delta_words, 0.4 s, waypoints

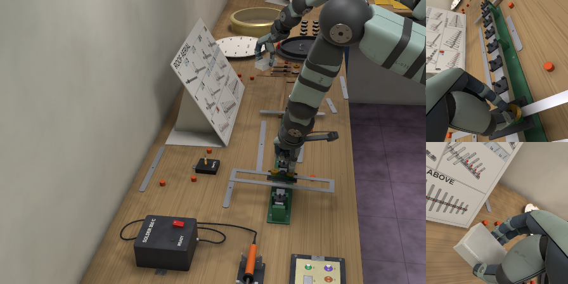R 148 713 1737, 0 100 0, -66 0 75, 32, tips 13 16 105, 20 61 105, 5 61 105, -9 36 47. L 158 756 1140, 1 100 -5, 20 -5 -98, 0, tips 13 -29 105, 14 -46 105, 6 -37 62, -9 -34 55. Base. Camera 1638, -2 51 86, 100 5 0

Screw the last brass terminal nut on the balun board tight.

R down 1 away 1 tipaway 0 close 15t503526493i499486497m499487495r500500500 L right 1 down 5 near 1 cw 55 open 2t500499500i499494502m500500500r500500499 B500500500
